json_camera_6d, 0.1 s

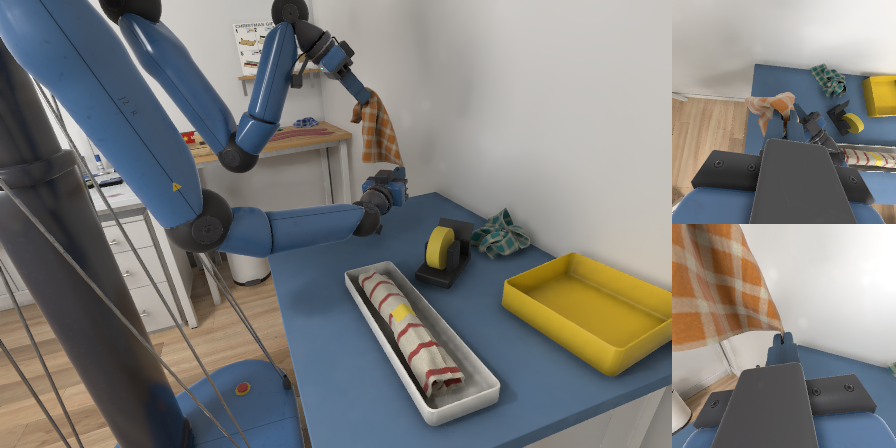R 160 -127 855, 48 -52 71, 86 13 -49, 2. L 61 -296 784, 69 58 44, 21 42 -88, 9. Base. Camera 397, -10 -90 -42
{"right": {"position": [0.160, -0.127, 0.855], "rotation": [-0.164, -0.844, -0.511, 0.863, 0.128, -0.488], "gripper": 0.002}, "left": {"position": [0.061, -0.296, 0.784], "rotation": [0.692, -0.703, -0.164, 0.212, 0.415, -0.885], "gripper": 0.009}, "base": [0.000, 0.000, 0.000]}

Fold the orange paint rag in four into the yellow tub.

{"right": {"position": [0.159, -0.123, 0.840], "rotation": [-0.100, -0.849, -0.519, 0.880, 0.168, -0.444], "gripper": 0.000}, "left": {"position": [0.075, -0.301, 0.796], "rotation": [0.683, -0.714, -0.155, 0.210, 0.395, -0.895], "gripper": 0.006}, "base": [0.000, 0.000, 0.000]}
